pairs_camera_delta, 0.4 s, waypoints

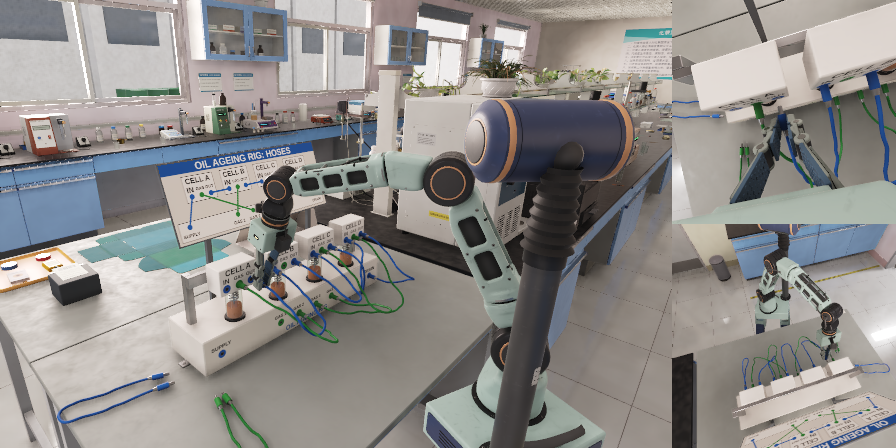R -185 141 1068, -25 81 53, 67 -25 70, 12. Base. Camera 727, 2 -94 -34

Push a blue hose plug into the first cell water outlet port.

position x=-8 y=-3 z=+8 rotation rx=-0.5 ry=+0.0 rz=-0.2 grip=-12 | base forward=+0 left=+0 turn_left=+0.0
